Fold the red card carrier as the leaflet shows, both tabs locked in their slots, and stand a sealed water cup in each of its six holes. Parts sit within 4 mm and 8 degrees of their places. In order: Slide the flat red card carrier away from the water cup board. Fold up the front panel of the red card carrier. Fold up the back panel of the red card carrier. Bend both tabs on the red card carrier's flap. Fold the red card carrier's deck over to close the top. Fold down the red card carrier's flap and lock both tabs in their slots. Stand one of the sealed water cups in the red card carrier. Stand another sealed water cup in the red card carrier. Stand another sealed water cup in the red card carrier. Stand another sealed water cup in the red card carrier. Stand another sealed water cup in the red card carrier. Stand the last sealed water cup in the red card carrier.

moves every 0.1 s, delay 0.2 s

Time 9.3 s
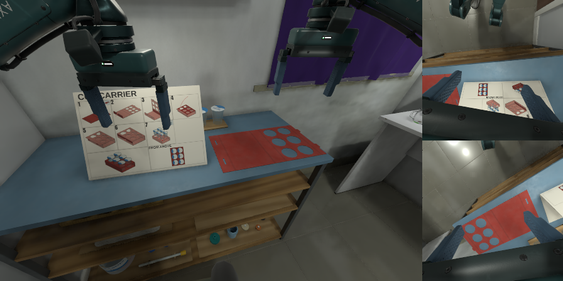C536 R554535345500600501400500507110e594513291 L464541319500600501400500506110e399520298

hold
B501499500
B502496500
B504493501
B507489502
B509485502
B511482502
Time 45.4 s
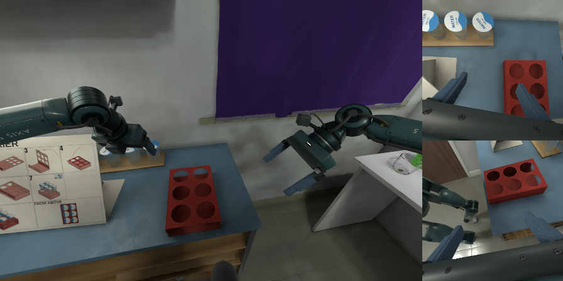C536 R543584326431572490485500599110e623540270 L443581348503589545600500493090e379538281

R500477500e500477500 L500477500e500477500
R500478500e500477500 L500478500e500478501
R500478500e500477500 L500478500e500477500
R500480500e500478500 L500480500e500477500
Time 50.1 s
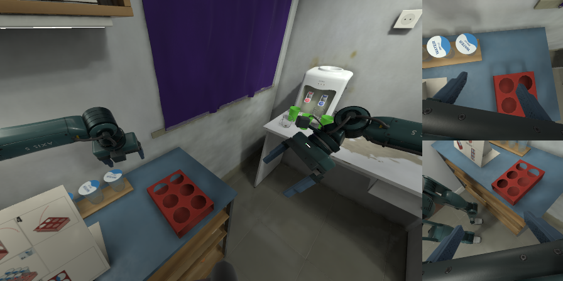C536 R543586326431572490485500599110e623539270 L421602358481591536585497553090e381544285

L457537518498461499500
L460535516498463499500
L466529514499468498500
L474522511499473499500
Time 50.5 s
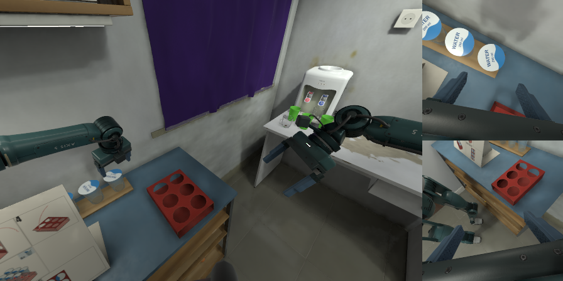C536 R543585326431572490485500599110e623539270 L403618366467593516542499591090e388550293

L486512507500484499500
L496504503
hold
hold
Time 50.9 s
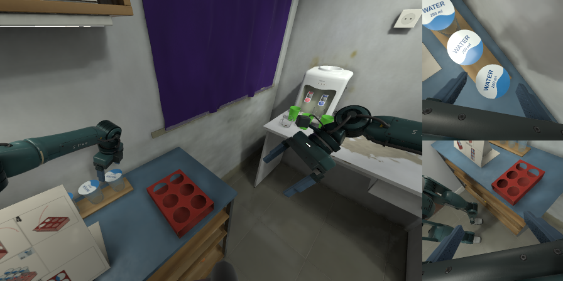C536 R543585326431572490485500599110e623539270 L394626370466594504511500599090e394554297

hold
hold
L501499500
hold
hold
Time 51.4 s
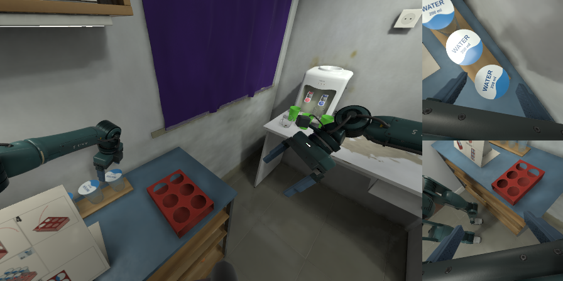C536 R543585326431572490485500599110e623539270 L394626370466594504511500599090e394553297

L500500501
hold
L500502500
L500511501499499501500
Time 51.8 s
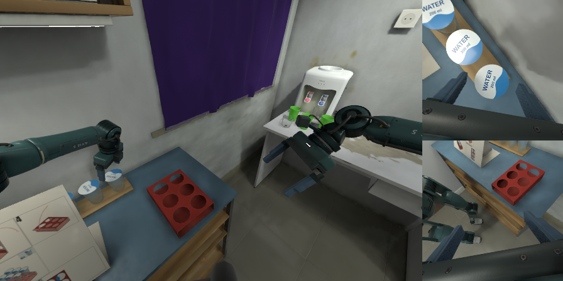C536 R543585326431572490485500599110e623539270 L394626370466594504511499599090e394553297

L499520502
L499523502
L497519501
L498513500
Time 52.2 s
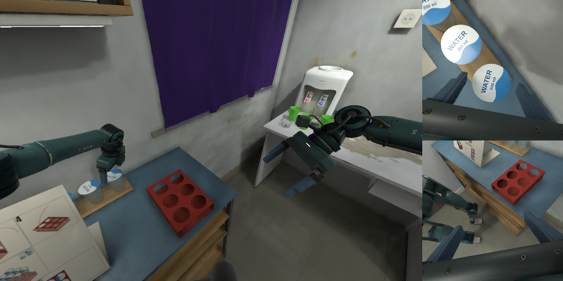C536 R543585326431572490485500599110e623539270 L394632370466594503510501599090e397557299

L499507500
hold
hold
L500500500500500500479
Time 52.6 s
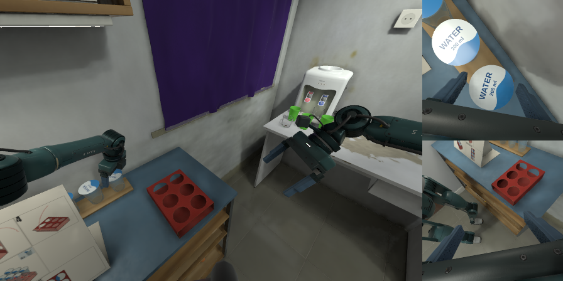C536 R543585326431572490485500599110e623539270 L393636371466594503510501599090e398559299

hold
hold
hold
hold
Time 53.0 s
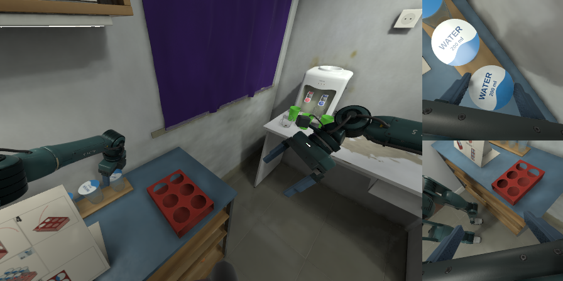C536 R543585326431572490485500599110e623539270 L393636371465594503510501599073e398559299

hold
L500500500500500500496
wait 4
L501481500
L506464499
L525461494
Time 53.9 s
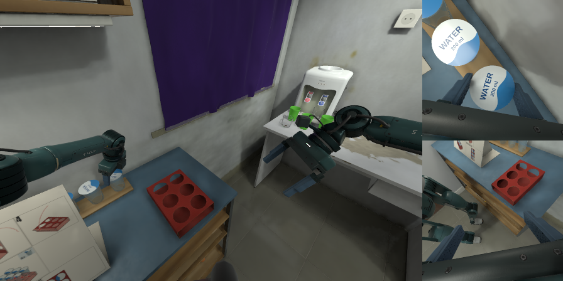C536 R543585326431572490485500599110e623539269 L394631370465594503510501599072e398558299

L548472487
L564485483e506491506
L570495482e515496512
L571501481500499499500e520502514
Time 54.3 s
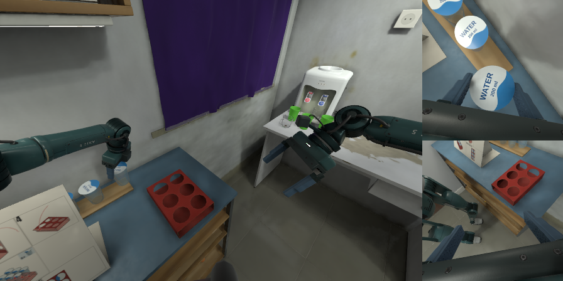C536 R543585326431572490485500599110e623539270 L414622365465594503510500599072e396552299

L571501481e525505516
L571501481500499500500e531505518
L572501481499498500500e536507518
L571501481e541507518
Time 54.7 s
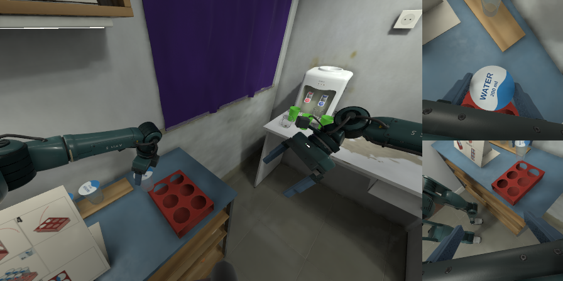C536 R543586326431572490485500599110e623539270 L440622358465594503509500600072e406553305

L570500482500499500500e544506516
L567500483500499500500e545504513
L562500484500498500500
L551500487
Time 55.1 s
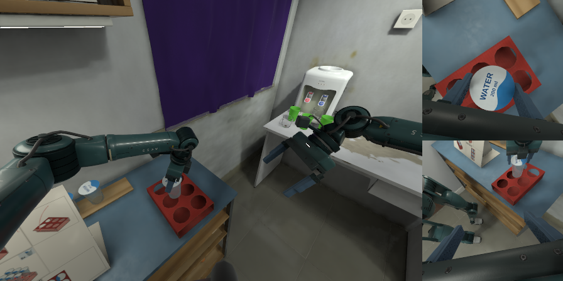C536 R543586326431572490485500599110e623539270 L470622350465594502507501600072e424556312

L538500490
L520500494
L507500498
hold
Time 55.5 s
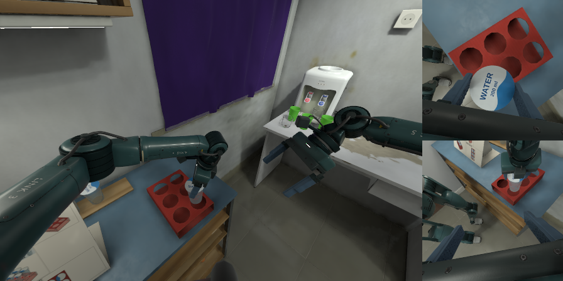C536 R543586326431572490485500599110e623539270 L486623345465594501505501600072e437557314

hold
L500502498
L501505496
L501512497
L501518499
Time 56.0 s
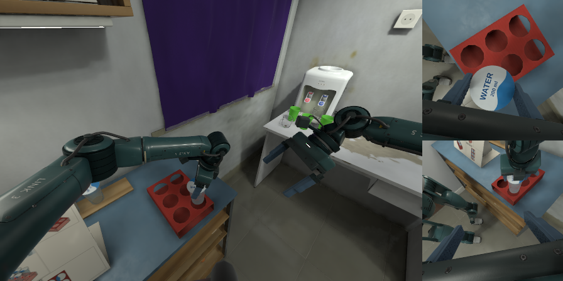C536 R543586326431572490485500599110e623539270 L486624345465594501506501600072e437558313

L500524500
L500525500
L500521500
L500515500
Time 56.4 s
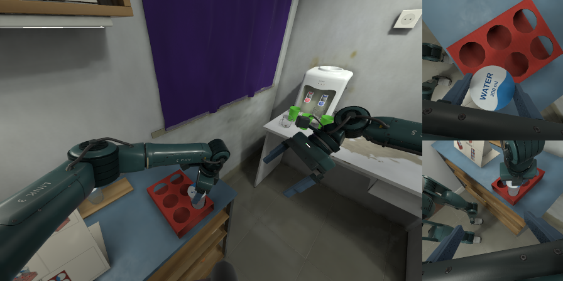C536 R543586326431572490485500599110e623539270 L487632344465594501505501600072e439563312

L500509500
L500506500500500500518
hold
hold
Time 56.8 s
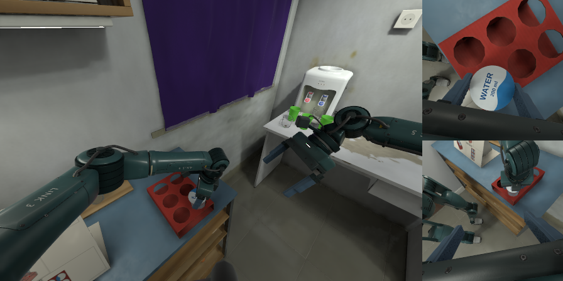C536 R543586326431572490485500599110e623539270 L486638344465594501505501600072e440565312

hold
hold
hold
L501479500
L497462500
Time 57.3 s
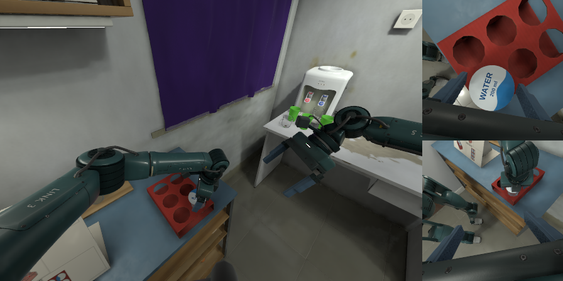C536 R543586326431572490485500599110e623539270 L486638344465594501505501600090e440565312

L474467502
L447485504
L433495505500499499500
L431499505
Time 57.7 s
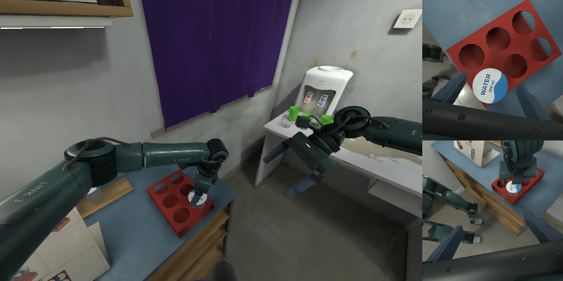C536 R543586326431572490485500599110e623539270 L476627346465594502506500600090e428559312

L431500505499500499500
L431500505499500499500
L431500505500500499500
L432500505500500499500
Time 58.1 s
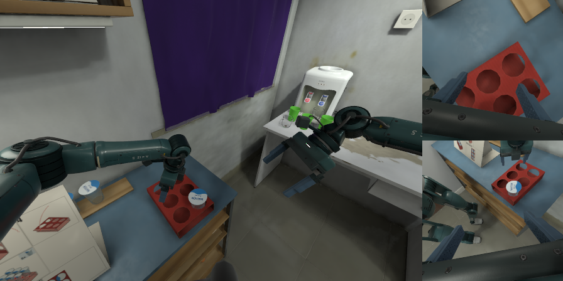C536 R543586326431572490485500599110e623539270 L450626348467594502505500600090e405556304

L432500506500500499500e464490474
L432500506500500499500
L432499506500500499500
L432499505500500499500
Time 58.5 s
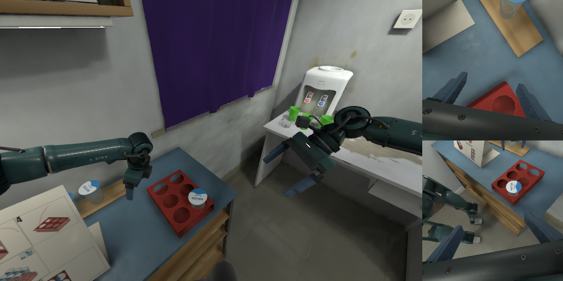C536 R543586326431572490485500599110e623539270 L421626350469595502505500600090e389552293

L433500505500500499500
L437500505500500499500
L447500505
L458500504501500499500
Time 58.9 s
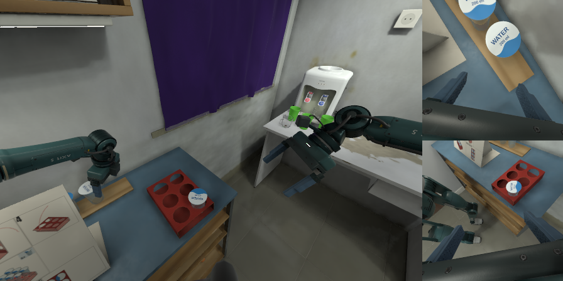C536 R543585326431572490485500599110e623539270 L390626353471596501505500600090e381551284

L476500502
hold
L500499501500500501500
hold
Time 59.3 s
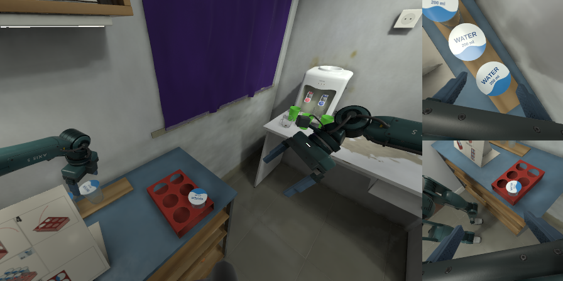C536 R543585326431572490485500599110e623539270 L378626354472596502505500600090e380551282

hold
L500510502
L499520503
L498524503
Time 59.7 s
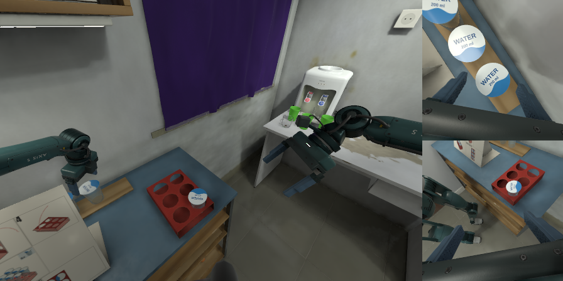C536 R543585326431572490485500599110e623539270 L378626354471596502505500600090e380552283

L497519501e505504506
L498512500
L498506500
hold
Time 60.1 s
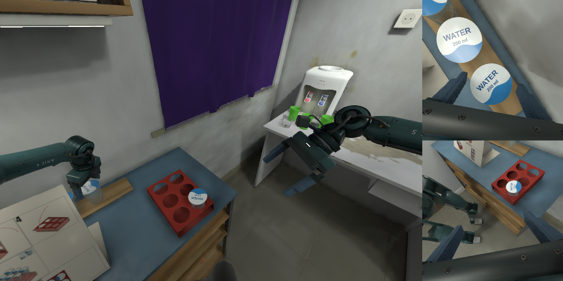C536 R543585326431572490485500599110e623539270 L377635355471596502505500600090e382554285

L500501500
L500500500500500500478
hold
L500500500
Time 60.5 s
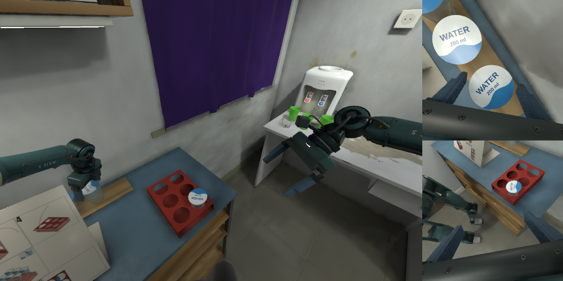C536 R543586326431572490485500599110e623539270 L377636355471596502505500600090e382555285

hold
hold
hold
hold
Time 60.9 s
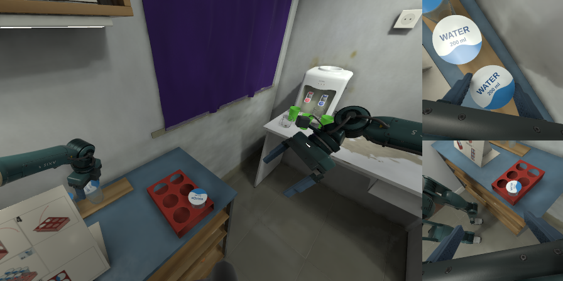C536 R543586326431572490485500599110e623539270 L377636355471596502505500600073e382555285

hold
L501483500
L504467502
L519460509
L537467513
L554480507
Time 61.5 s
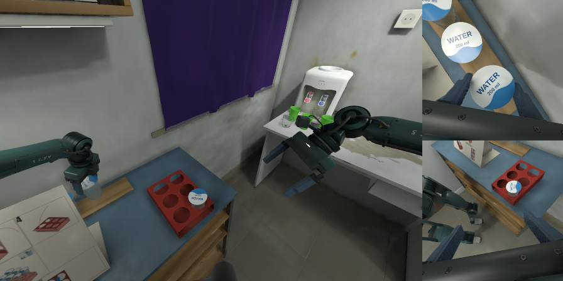C536 R543586326431572490485500599110e623539270 L380626357471596502505500600073e381551285

L562492494
L565500484
L565501481
L565502479e514502514
